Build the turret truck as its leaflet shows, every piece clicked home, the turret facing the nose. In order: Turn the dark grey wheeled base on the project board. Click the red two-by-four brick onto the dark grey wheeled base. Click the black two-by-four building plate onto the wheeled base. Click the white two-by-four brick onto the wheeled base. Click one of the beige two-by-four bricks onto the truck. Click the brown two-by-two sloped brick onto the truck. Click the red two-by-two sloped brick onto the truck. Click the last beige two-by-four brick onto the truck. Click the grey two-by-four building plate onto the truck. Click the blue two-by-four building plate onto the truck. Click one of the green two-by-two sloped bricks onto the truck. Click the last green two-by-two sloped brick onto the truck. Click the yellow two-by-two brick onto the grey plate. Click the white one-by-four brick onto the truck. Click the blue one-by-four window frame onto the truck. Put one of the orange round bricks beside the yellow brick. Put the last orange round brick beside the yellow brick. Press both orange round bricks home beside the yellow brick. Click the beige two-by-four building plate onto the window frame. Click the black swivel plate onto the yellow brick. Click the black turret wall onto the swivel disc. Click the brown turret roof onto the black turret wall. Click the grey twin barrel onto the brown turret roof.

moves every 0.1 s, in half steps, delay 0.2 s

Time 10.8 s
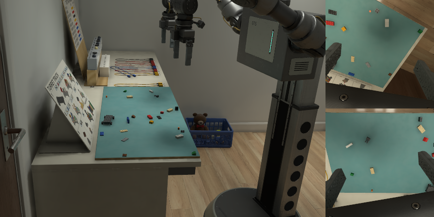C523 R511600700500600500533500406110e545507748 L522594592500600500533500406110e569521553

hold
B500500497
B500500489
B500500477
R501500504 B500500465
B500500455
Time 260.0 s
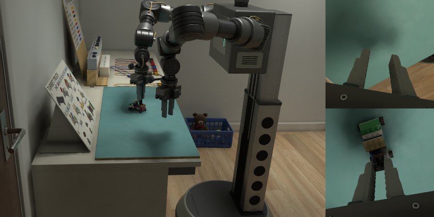C523 R480658655500600500561500580016e487560708 L510652589500600500567500575030e521549539

R500498500
R500488502
R497474503
R485452511
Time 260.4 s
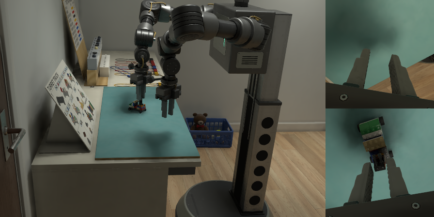C523 R480658655500600500561500580022e487560708 L510652589500600500567500575030e521549539

R473432521500500500540
R470424524500500500540
R475432521500500500540
R485450513500500500540
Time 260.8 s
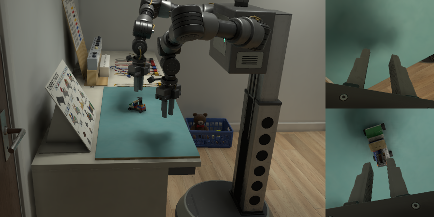C523 R477648657500600500561500580022e487553712 L510652589500600500567500575030e521549539

R493468505500500500533e505472503
R498486500
hold
hold
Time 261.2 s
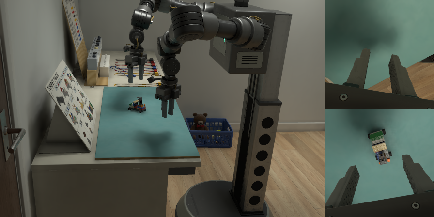C523 R473637660500600500561500579066e488545715 L510652589500600500567500575030e521549539

hold
hold
hold
hold
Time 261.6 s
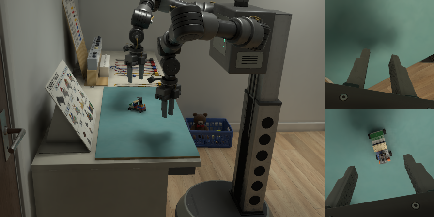C523 R473637660500600500561500580070e488545715 L510652589500600500567500575030e521549539

hold
hold
hold
hold
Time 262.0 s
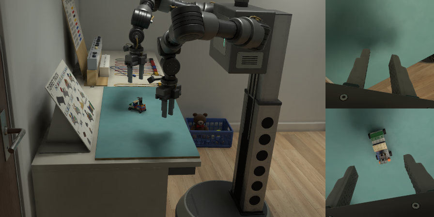C523 R473637660500600500561500580070e488545715 L510652589500600500567500575030e521549539

done
